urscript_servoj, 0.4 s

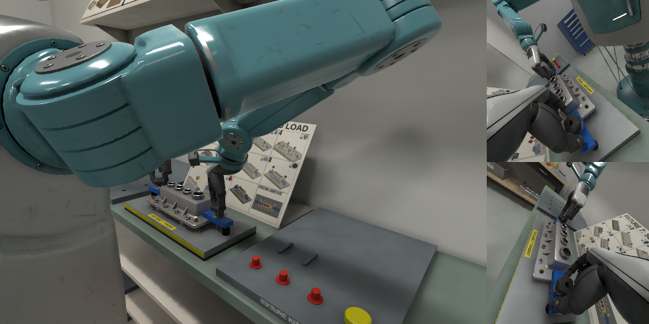R joints 127 38 -135 128 54 -30 61, 424 -99 83, -1 -1 -100, 66 75 -1, 29, tips 15 16 125, 16 77 125, 7 43 74. L joints 103 44 -107 92 128 -58 -68, 477 151 86, 0 0 -100, 18 98 0, 29, tips 15 -16 124, 16 -77 126, 6 -44 74. Torso joints 291. Base. Camera -76 -456 355, 84 49 -25, 51 -86 4
servoj([2.2125, 0.6603, -2.3563, 2.2332, 0.9502, -0.5178, 1.0697]) # right
rq_move(178) # right
set_thumb([0.015, 0.016, 0.125]) # right
set_index([0.016, 0.077, 0.125]) # right
set_middle([0.007, 0.043, 0.074]) # right
servoj([1.8016, 0.7668, -1.8636, 1.6035, 2.2387, -1.0141, -1.1783]) # left
rq_move(178) # left
set_thumb([0.015, -0.016, 0.124]) # left
set_index([0.016, -0.077, 0.126]) # left
set_middle([0.006, -0.044, 0.074]) # left
set_torso([0.291])
set_base([0.000, 0.000, 0.0000])

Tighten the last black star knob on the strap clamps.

servoj([2.3070, 0.5796, -2.5073, 2.1086, 1.6801, -0.2151, 0.1226]) # right
rq_move(177) # right
servoj([1.8729, 0.8453, -1.9517, 1.7655, 2.0996, -0.7829, -0.8031]) # left
rq_move(179) # left
